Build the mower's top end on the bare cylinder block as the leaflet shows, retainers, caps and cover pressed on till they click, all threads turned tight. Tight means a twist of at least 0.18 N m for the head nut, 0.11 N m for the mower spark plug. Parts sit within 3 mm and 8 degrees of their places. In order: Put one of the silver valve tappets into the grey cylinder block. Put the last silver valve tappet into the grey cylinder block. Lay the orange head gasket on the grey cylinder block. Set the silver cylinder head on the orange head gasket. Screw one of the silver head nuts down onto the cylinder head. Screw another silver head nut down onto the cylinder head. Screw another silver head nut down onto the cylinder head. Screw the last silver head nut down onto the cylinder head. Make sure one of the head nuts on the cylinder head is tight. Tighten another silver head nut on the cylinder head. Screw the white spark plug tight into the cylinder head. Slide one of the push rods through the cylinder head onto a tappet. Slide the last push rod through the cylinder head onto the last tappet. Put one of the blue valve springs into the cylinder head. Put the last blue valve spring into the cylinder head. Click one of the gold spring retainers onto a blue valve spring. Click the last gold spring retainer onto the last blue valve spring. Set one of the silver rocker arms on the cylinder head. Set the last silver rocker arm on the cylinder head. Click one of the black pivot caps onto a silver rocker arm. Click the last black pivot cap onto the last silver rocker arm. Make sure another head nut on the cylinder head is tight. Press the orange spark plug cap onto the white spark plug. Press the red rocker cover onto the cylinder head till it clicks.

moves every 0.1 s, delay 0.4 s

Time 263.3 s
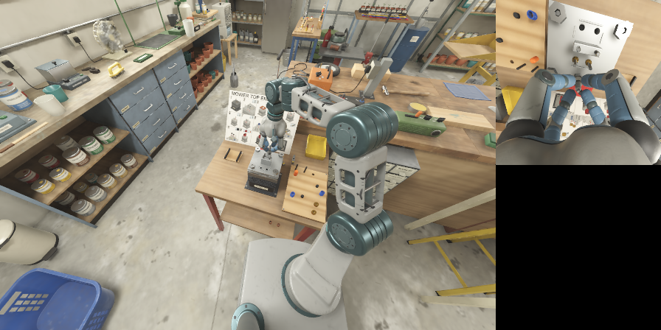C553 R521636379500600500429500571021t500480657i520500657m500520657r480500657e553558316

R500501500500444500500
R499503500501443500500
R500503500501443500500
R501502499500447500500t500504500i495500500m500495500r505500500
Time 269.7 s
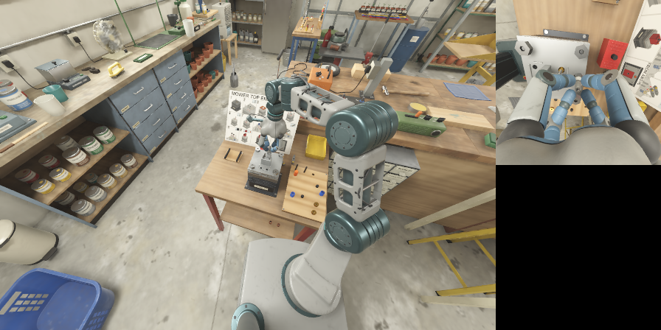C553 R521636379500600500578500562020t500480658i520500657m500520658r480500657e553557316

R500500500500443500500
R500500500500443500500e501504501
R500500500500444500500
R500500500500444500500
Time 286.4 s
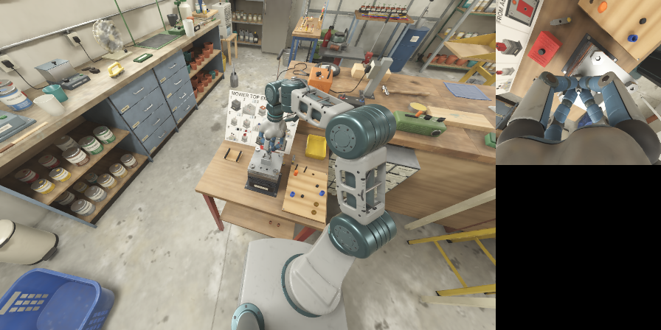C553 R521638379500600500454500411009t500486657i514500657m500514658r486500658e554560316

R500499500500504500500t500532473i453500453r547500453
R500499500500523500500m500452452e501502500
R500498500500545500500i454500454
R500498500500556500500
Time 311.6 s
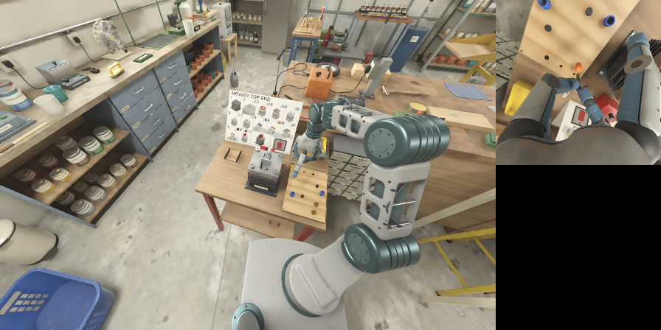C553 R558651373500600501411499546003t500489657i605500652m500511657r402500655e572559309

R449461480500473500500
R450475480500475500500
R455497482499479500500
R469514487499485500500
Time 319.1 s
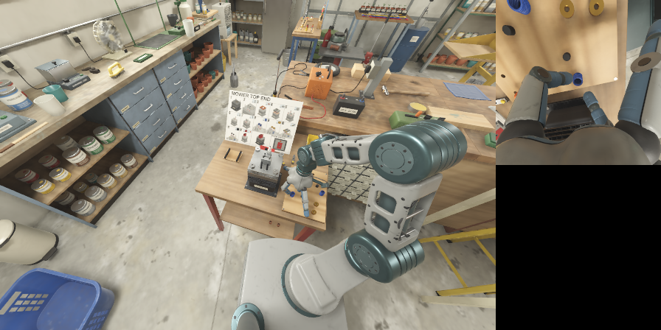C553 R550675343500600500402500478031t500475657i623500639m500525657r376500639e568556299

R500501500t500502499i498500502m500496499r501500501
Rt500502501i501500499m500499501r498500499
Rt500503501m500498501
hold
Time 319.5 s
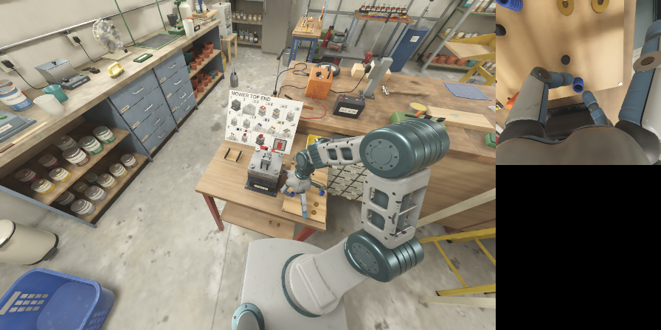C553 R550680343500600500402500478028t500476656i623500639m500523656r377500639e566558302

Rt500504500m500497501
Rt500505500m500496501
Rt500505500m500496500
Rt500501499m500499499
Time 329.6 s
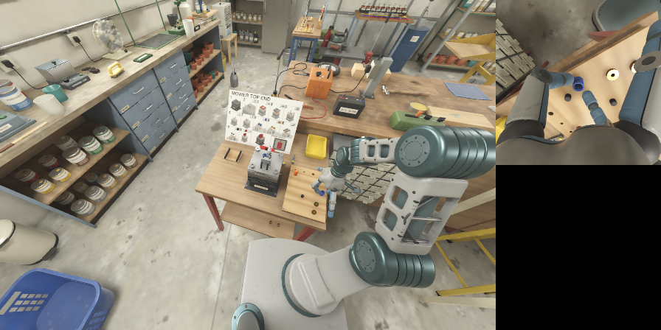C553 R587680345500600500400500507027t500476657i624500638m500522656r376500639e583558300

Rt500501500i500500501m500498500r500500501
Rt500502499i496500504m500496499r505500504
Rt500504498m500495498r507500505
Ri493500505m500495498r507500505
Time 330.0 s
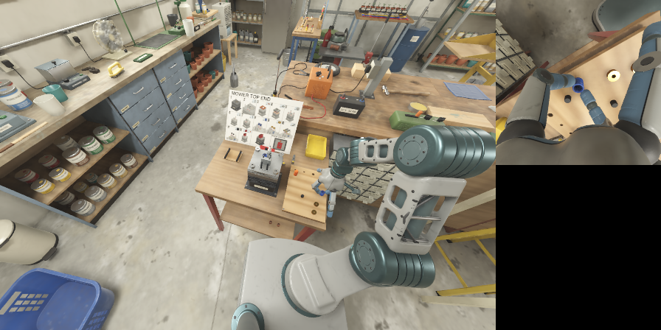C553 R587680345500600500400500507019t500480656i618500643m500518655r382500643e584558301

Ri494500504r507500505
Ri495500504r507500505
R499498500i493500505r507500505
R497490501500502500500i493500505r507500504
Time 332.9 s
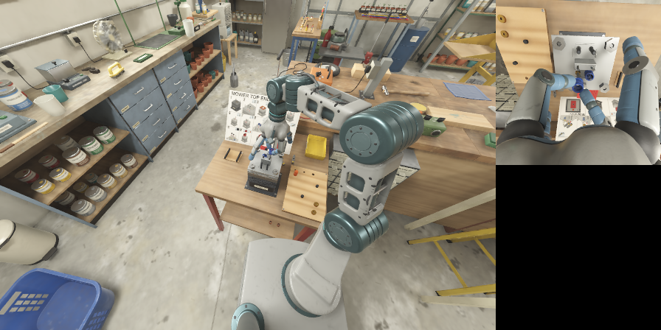C553 R521630369500600500452500588017t500480656i599500655m500516655r402500655e556553307

Rr500500499
Rr499500499
R500502500r500500499
R501507499
R501512499r501500500
R500514500t500504498
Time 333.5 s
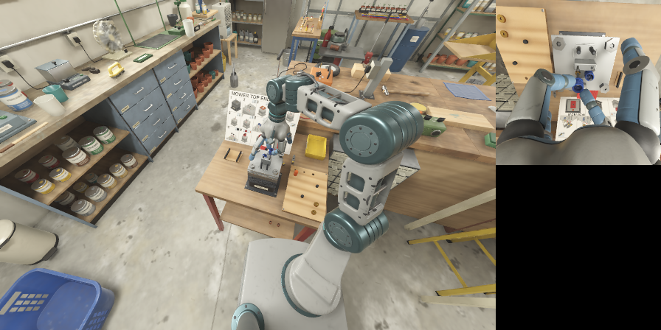C553 R521630369500600500452500588017t500480656i597500656m500516655r403500656e556553308

R500515500
R500515500
R500513500t500503499m500495498
R500510500
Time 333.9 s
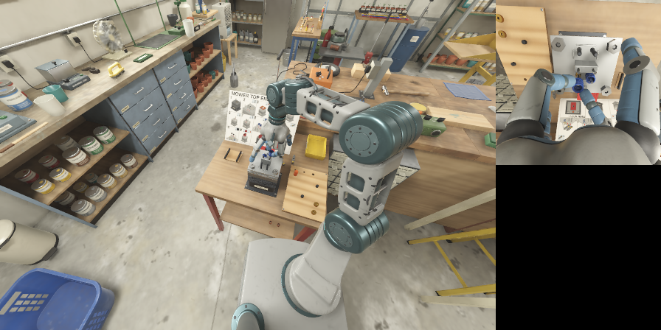C553 R521634369500600500452500588017t500480656i597500656m500516655r403500655e556553308

R500507500
R500504500
R500502500
hold
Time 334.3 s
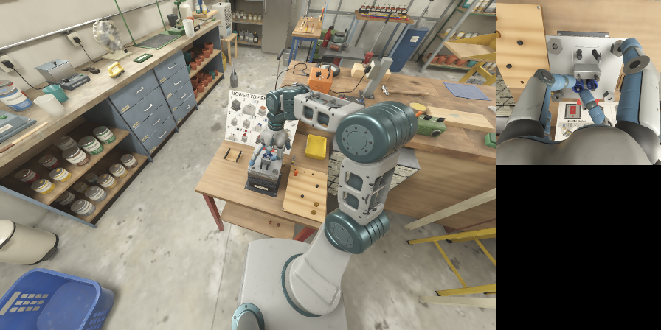C553 R521640369500600500452500588017t500481656i597500656m500517655r403500655e555554309

hold
hold
hold
Rt500502499m500498499
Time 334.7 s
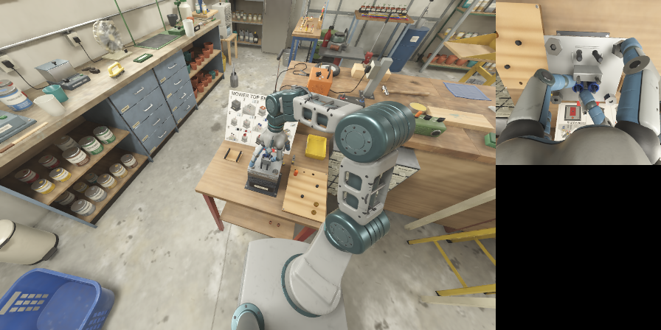C553 R521642369500600500452500588017t500481656i597500656m500516655r403500655e555554310

Rt500499500m500499500
Rt500498500m500502500
Rt500496500m500504500
hold
Ri502500499m500503500r498500499
Ri503500498m500502500r497500498
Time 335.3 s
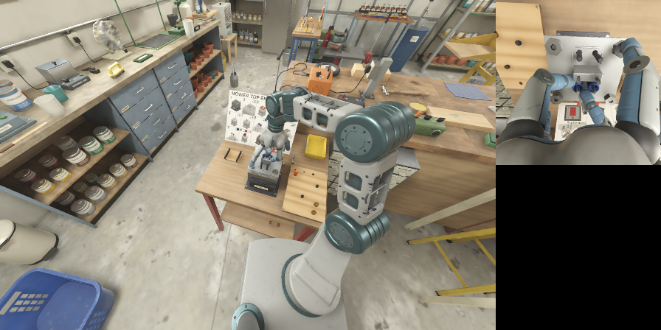C553 R521642369500600500452500588018t500480656i597500656m500517656r403500655e555554310

hold
Ri502500499r498500499
hold
hold
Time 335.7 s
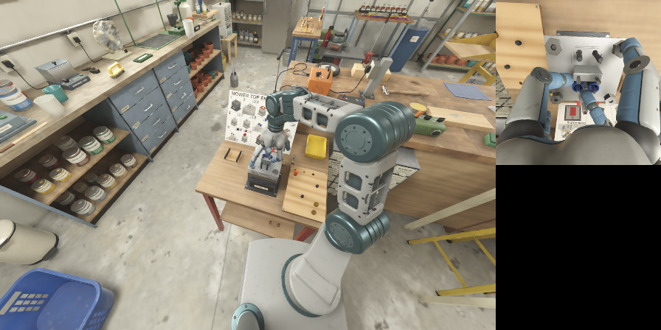C553 R521642369500600500452500588025t500476656i598500655m500521655r402500655e555554310

hold
hold
R500492500
R500484500
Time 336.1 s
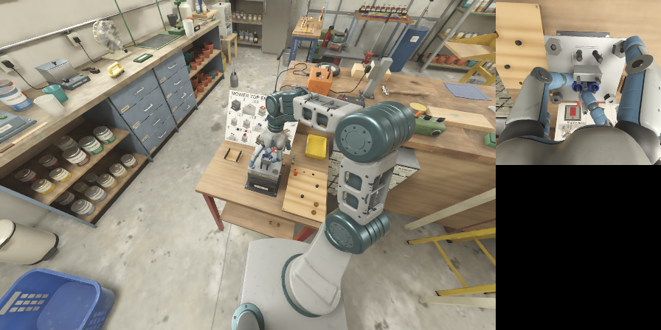C553 R521642369500600500452500588026t500476656i600500654m500521655r400500654e555554310

R500478499i507500497m500501501r493500497
R500476500t500499501i512500493m500503502r486500492
R500478500t500498501i515500491m500504502r487500492
R500484500i514500490r485500489
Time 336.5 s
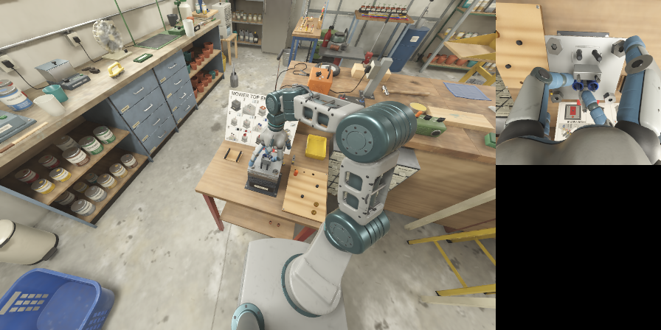C553 R521639369500600500452500588026t500476656i600500654m500521655r400500654e555554309

R500491500i512500491r488500491
Ri508500493r491500493
Rm500501500
Rr498500498
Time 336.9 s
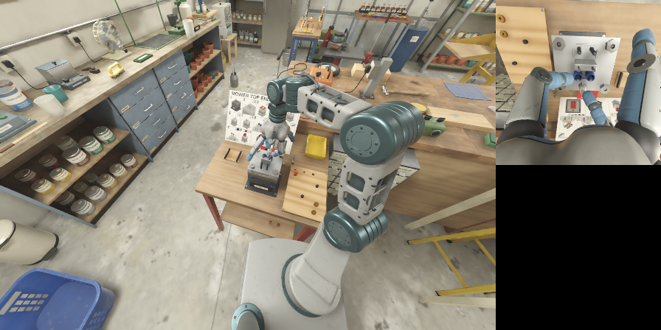C553 R521630369500600500452500588030t500475657i613500647m500524657r387500647e556553307

Rt500499500m500501500
Rt500490503i501500499m500510503
Rt500468507m500532507
Rt500448504m500553504
Rt500446497m500556497
Rt500463493m500540493
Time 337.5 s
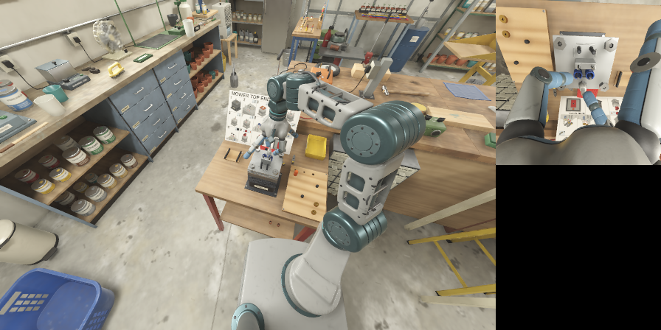C553 R521629369500600500452500588033t500474657i623500639m500526657r377500638e556552307

hold
hold
hold
R501495499t500505500m500496500
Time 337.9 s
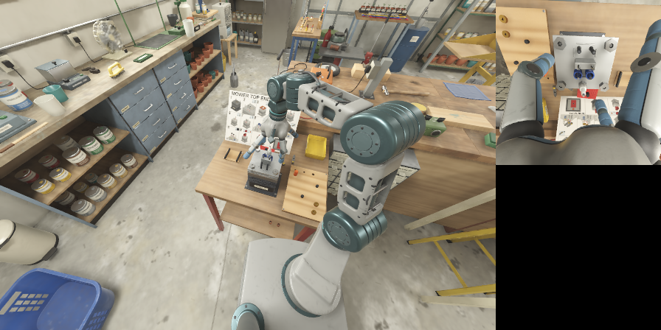C553 R521629369500600500452500588129t500424663i624500638m500572663r376500638e556552307

R503490498t500511500m500489500
R509489494501499500500t500512500m500488500
R517493489t500501500m500498500
R524502484500499500500t500504501i498500502m500492502r502500502
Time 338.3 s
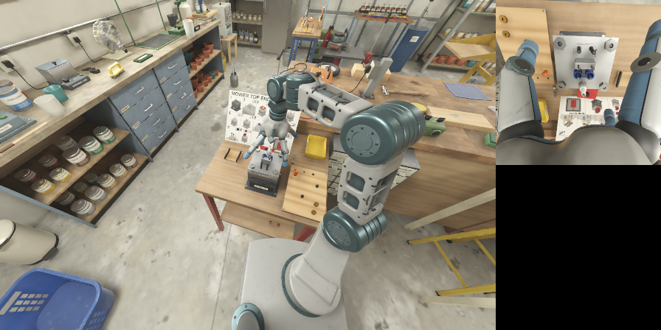C553 R521629369500600500452500588160t500407657i624500638m500592657r376500638e556552307

R528512481t500510500i500500499m500491500r499500500
R529518480499499500500t500511499m500490499
R529521480500498500500t500509499m500492499
R529524481500498500500t500511499m500491499
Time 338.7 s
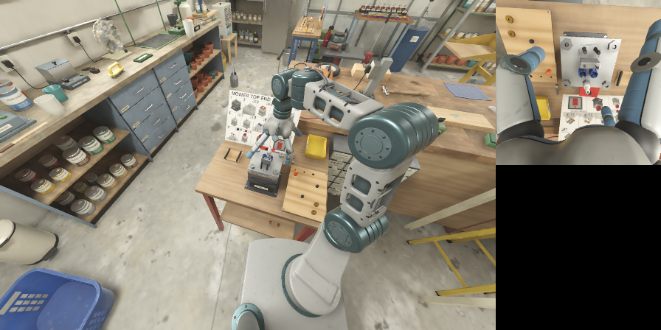C553 R525625367500600501451499587145t500418658i624500638m500582658r376500638e559551303

R529525481t500512500m500489500
R528525481499498500500t500513500m500489500
R527526481t500513500m500488500
R526527482500498500500t500512500m500489500
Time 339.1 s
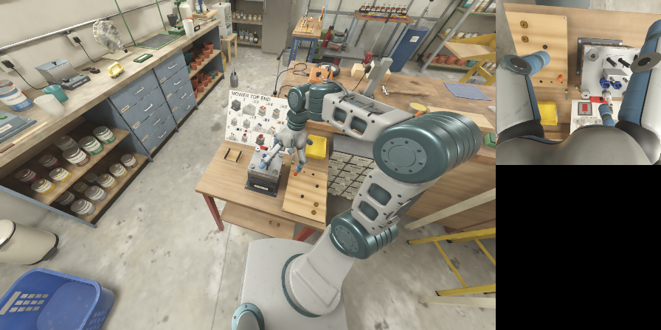C553 R537632358500600500450500586126t500428657i624500638m500573658r376500638e566549294

R526527482t500512498m500488500
R527527482500498499500t500512488m500488498
R526528483t500511481m500488489
R526529483500499500500t500513474m500488481
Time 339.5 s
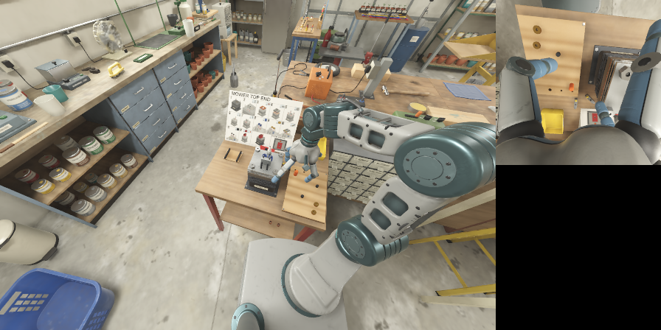C553 R549643350500600500448500585098t500443657i624500638m500560658r376500638e571549288

R526529483500499500500t500511481m500487472
R525529483500498500500t500506490m500488479e508505500
R524529484t500502497m500491487
R522529485500499500500t500502499m500497495
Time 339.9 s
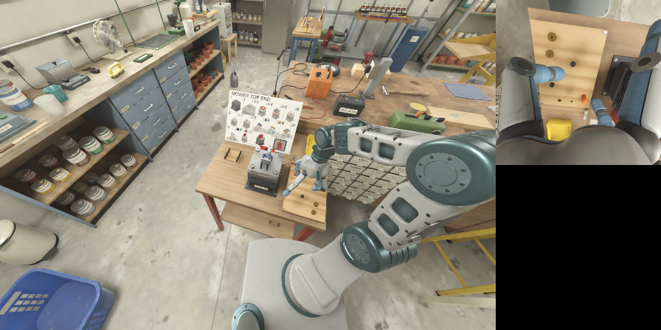C553 R560655343500600500445500584067t500460646i624500638m500546655r376500638e574549285

R518528487500499500500m500497499
R513525491i499500501m500497498r501500501e505508510
R508521495i500500499m500499500e504510509
R503517498i500500499m500499500e501508510
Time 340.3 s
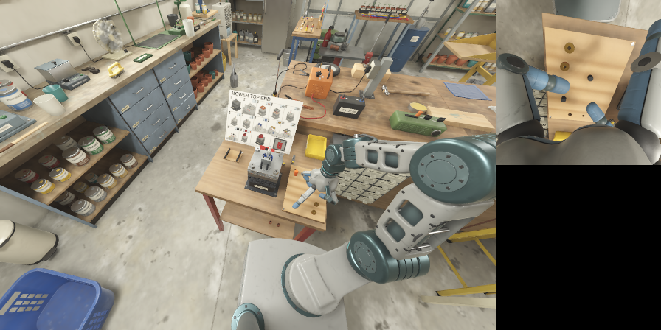C553 R571668335500600500443500582042t500470628i624500638m500531629r376500638e578551286

R500512500i501500499e499504510
R499506500r500500499
hold
Rr499500499
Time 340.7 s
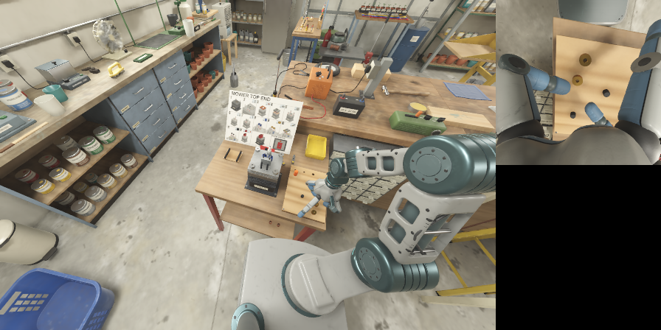C553 R577679331500600499443500582037t500471627i623500639m500528627r376500638e580555291

R500500501
R500501501
R500506500t500502499i497500502m500497498r503500502
R500512500t500503500i499500500m500498500r500500501
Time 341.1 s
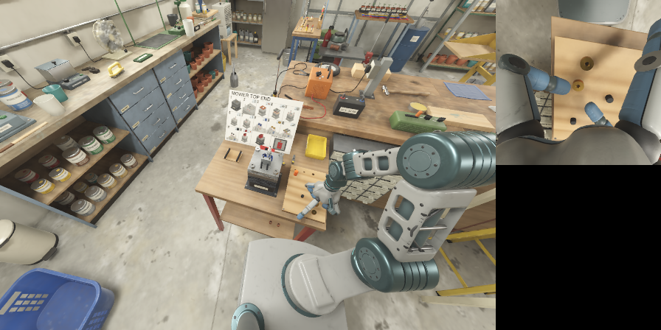C553 R577682331500600500443500582037t500471627i625500638m500528627r377500638e579555294

R500516500t500501499i499500501m500498499r501500501
R500515500t500502501i502500499m500499501r499500499
R500512500t500501500i501500500m500498500r501500501
R500508500t500500501m500500501r499500499
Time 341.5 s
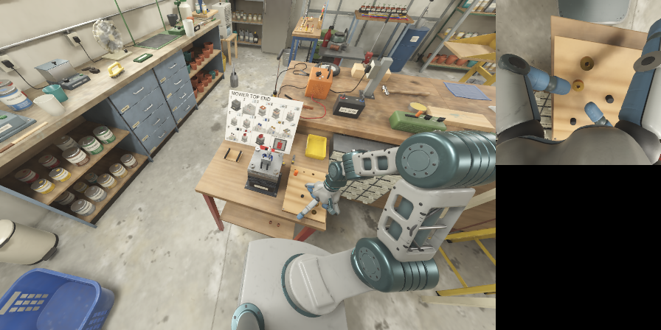C553 R577683331500600500443500582036t500472627i624500638m500527627r376500638e579556295

R500504500t500501500
hold
hold
Rt500505500m500495500
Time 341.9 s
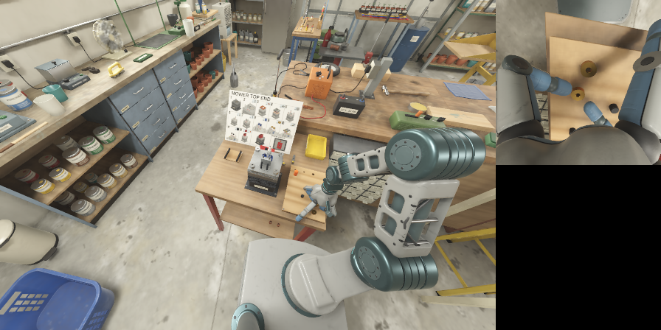C553 R577689331500600499442500582032t500474627i624500638m500525627r377500639e579559300

hold
Rt500505500m500495500
Rt500505500m500495500
Rt500505500m500495500
Rt500503500m500495500
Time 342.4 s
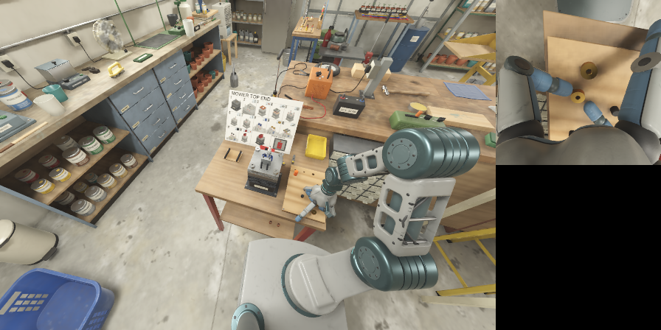C553 R577690331500600500443500582029t500476627i624500638m500524628r376500638e579560301

Rt500500499m500499498r501500501
Rt500501497i497500503m500497496r506500505
Ri493500506r507500506
Rt500502499i493500506m500497498r507500506
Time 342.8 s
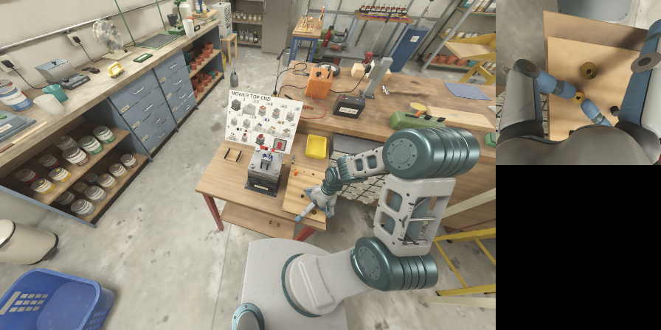C553 R577690331500600500443500582017t500482628i624500638m500519628r376500638e579560301

Ri493500506r507500505
Ri493500505r507500505
Rr507500505
R500495500500499500500r507500504
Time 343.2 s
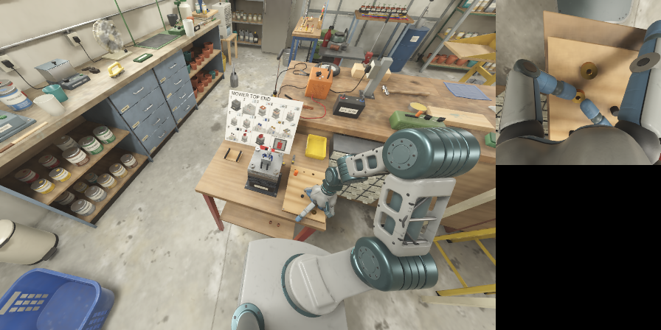C553 R577690331500600500443500582015t500483626i621500641m500517626r380500641e579560301

R500484501500498500500i495500503r506500504
R493471505501495500500t500502499i494500504m500498499r505500503
R482460511500489500500i493500504m500498499r505500503
R473456517500485500500t500503501i515500489m500497502r483500487
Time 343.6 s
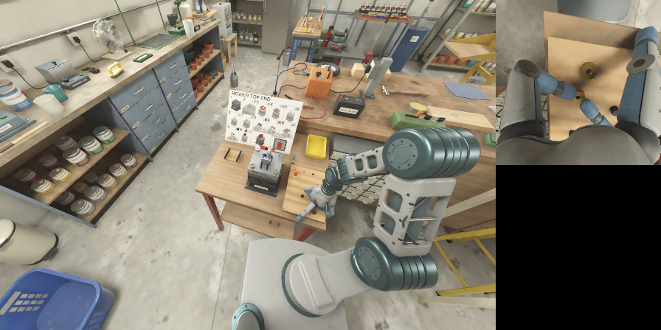C553 R577690331500600500443500582014t500483627i613500647m500517626r388500647e579560301

R479471514500489500500t500504502
R491490506m500497502
Rt500505501m500496501
Rt500505500m500495500
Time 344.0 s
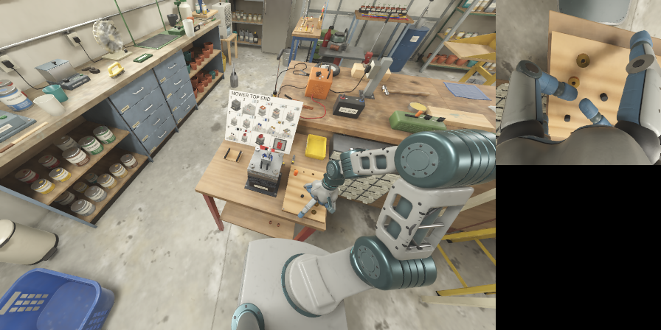C553 R574679333500600500436500577010t500485626i607500651m500514625r394500651e578554293

R501501499t500493500m500506500r499500500
R506506496500501500500
R511512492500502500500
R515519490500504500500t500492500m500509500
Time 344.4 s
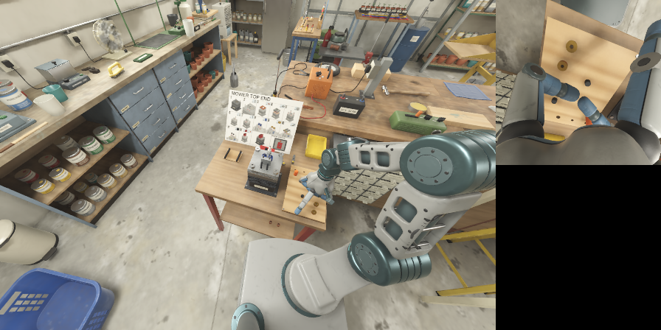C553 R569672337500600500429500570002t500490628i623500639m500511627r377500639e576552290

R516522489500504500500t500493500m500508500
R514520491500503500500t500490500m500510500
R509514494500502500500m500507500
R504506497
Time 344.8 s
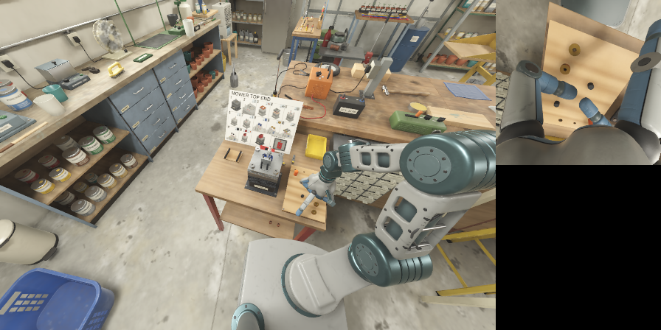C553 R571674335500600500430500571013t500484628i624500638m500516627r376500638e577553290

R501501499
hold
R500500500
R500502500t500501500m500499500
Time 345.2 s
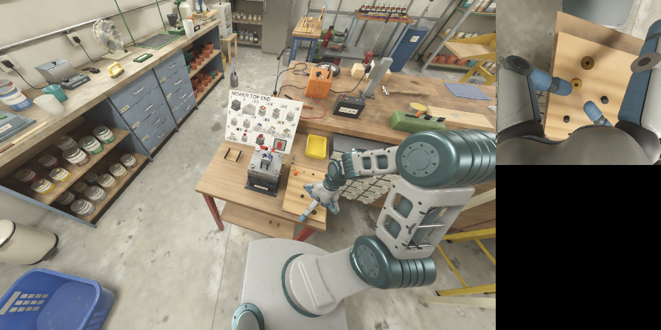C553 R577682331500600500433500574034t500473628i624500638m500526627r376500638e579555294

R500508500
R501513501t500501499
R501515501t500502498i499500501m500497498r501500501
R500514500t500501500i500500499m500499500r500500499
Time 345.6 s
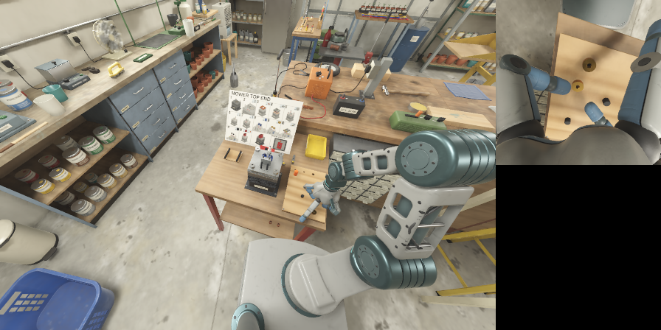C553 R577683331500600500433500574037t500472628i624500638m500528627r376500638e579555295

R500511500t500502499i499500501m500498498r501500501
R500507500t500502499i494500505m500497498r506500505
R500504500t500500501i501500499m500500501r499500499
R500501500t500501500i499500500m500499500r501500500
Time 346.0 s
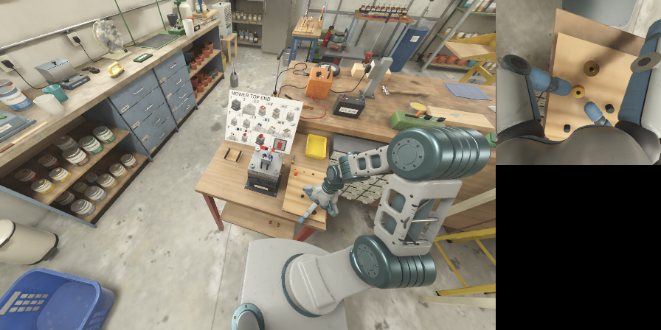C553 R577688331500600500433500574033t500474627i623500639m500526627r377500639e579558299

Rt500500501i504500497m500501502r496500497
Rt500504501m500496501
Rt500504501
Rt500504501m500496501
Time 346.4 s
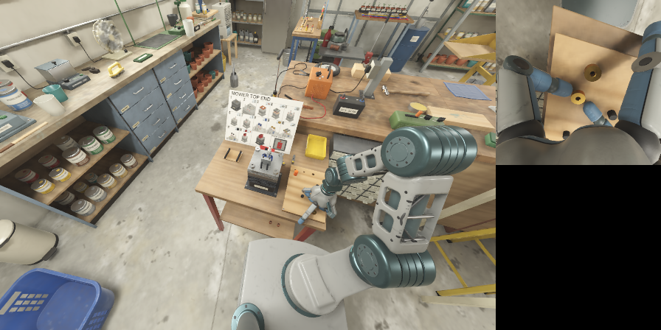C553 R577691331500600500433500574030t500475626i621500640m500524626r379500640e579560302

Rt500505500m500495500
Rt500505500m500495500
Rt500505500m500495500
Rt500500499m500499499
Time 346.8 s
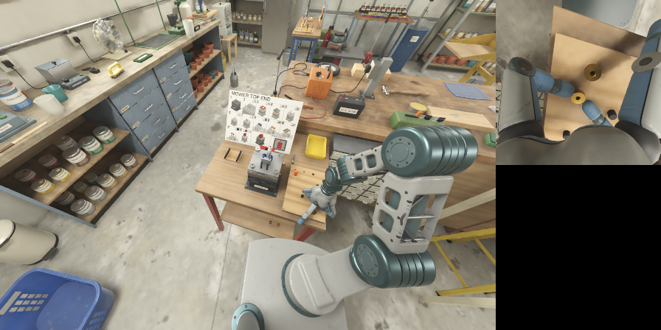C553 R577691331500600500433500574023t500479627i624500638m500521627r376500638e579560302

Rt500500498i497500503m500498497r503500503
Ri493500506m500497496r507500506
Rt500502498i493500506m500496497r507500506
Ri493500506m500497498r507500506
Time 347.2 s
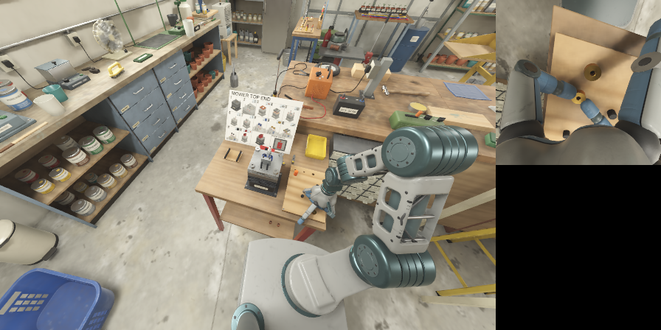C553 R577691331500600500433500574016t500483628i624500638m500518628r376500638e579560302

Ri493500505m500497499r507500505
Ri493500505r507500505
R500497500t500502499i493500505r507500505
R499487500i493500505m500497498r507500505
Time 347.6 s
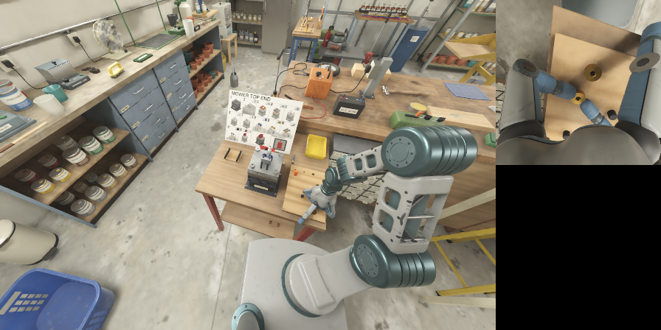C553 R577691331500600500433500574016t500482626i618500643m500517626r381500643e579560302

R498474501500497500500t500502500i493500505m500498498r507500505
R494459504500491499500i495500503m500498499r507500505
R488448508500487499500t500502499r506500504
R478444514500483500500t500502499i498500501m500497498
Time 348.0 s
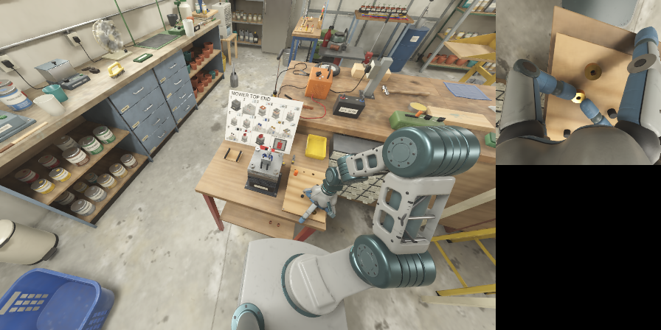C553 R577690331500600500433500575014t500483626i612500648m500517626r386500647e579559302

R469446519499481500500i496500502r501500500
R462451525499479500500i496500502
R456456528499478500500i496500502r501500501
R453461530499478500500i496500502r504500502
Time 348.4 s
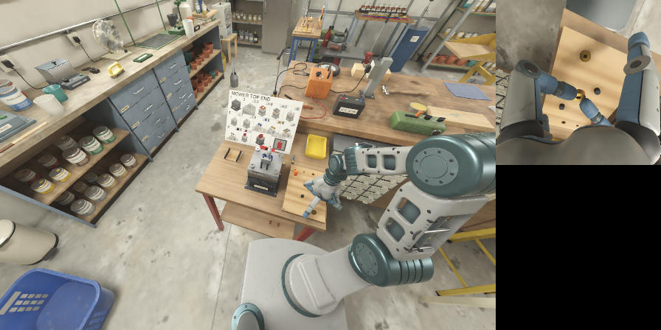C553 R574671334500600501424500565013t500484626i606500652m500516627r394500652e578552289

R450465532500478500500i496500502r504500502
R448469533500478500500r500500499
R447472534500478500500i497500501r501500500
R446477535500479500500r503500501
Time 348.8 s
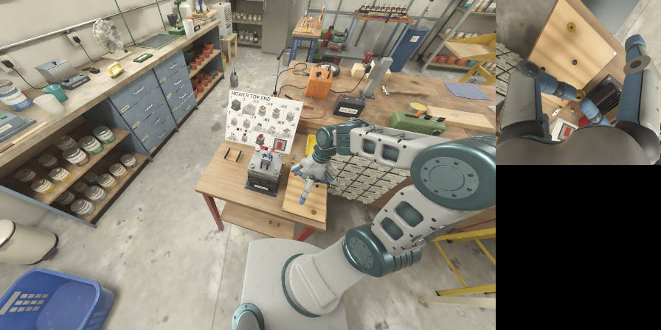C553 R557650344500600500408500538013t500485626i602500654m500516627r395500653e575549283

R445484535500481500500r505500503
R448494533500483500500e468513538
R457505527500487500500
R476515515500492501500
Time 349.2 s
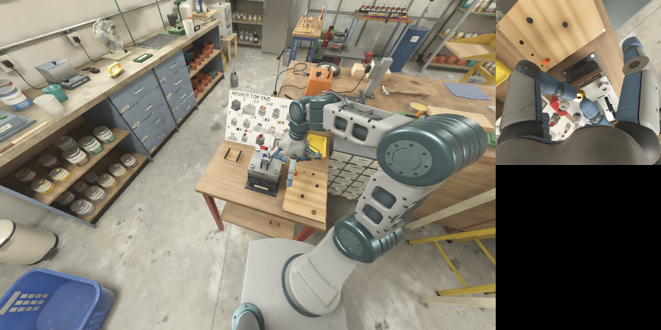C553 R535637358500600500400500507013t500485626i598500656m500516627r398500653e566550294

R490518506501496501500
R499511501
hold
R500500500m500496497r499500499
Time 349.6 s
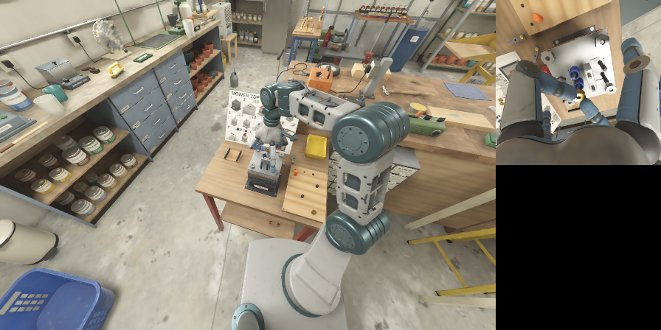C553 R516636371501600499401501485013t500485626i597500656m500516627r402500656e553555310

hold
hold
R500502500r501500500
R500504500
